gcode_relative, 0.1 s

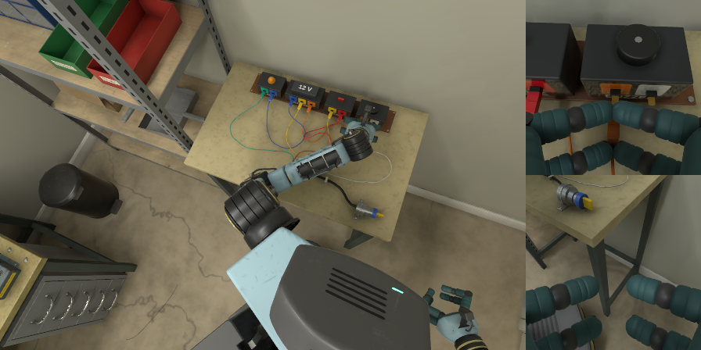R 316 -165 80, 35 74 -57, 91 -42 0, 18, tips 19 -17 109, 19 17 109, -19 17 109, -19 -17 109. L 520 313 39, 57 35 -75, 52 -85 0, 0, tips 19 6 109, 19 -7 109, -19 -8 109, -19 8 109. Base. Camera 73 74 983, 9 32 -94, 79 -61 -13

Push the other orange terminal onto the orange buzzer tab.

G4 P0
